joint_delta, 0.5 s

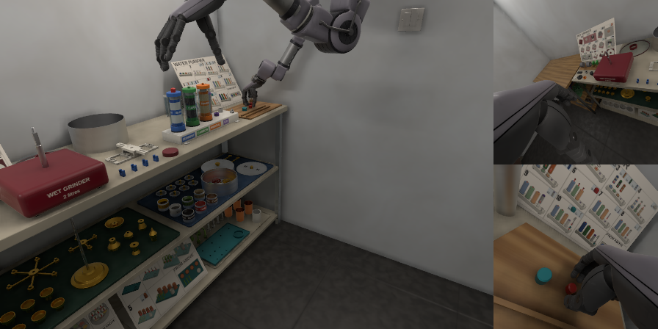R joints -39 31 62 -41 -20 123, 101 -598 851, 0 0 -100, 46 -89 0, 33, tips 15 23 125, 23 71 125, 5 71 126, -11 40 66, -27 38 60. L joints 19 3 107 3 -89 1, 553 285 1184, 0 0 -100, -100 0 0, 96, tips 15 12 123, 26 -105 124, 5 -106 125, -16 -106 122, -40 -102 103. Torso joints 716. Base. Camera 672 936 1252, -30 -85 -42, -94 35 -3

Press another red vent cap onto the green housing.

R513495476475512519488t500507499i500495500m500494500r500500499l500499500 L500500500501500500500 B500500500
